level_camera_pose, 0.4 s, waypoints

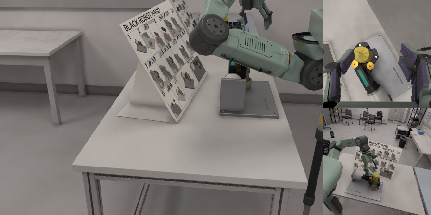R 367 307 1424, 32 86 39, 78 0 -63, 85. Base. Camera 609, -1 43 90, 100 2 0
R592577606532586539578500437085 B500500500

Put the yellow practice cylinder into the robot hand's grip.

done
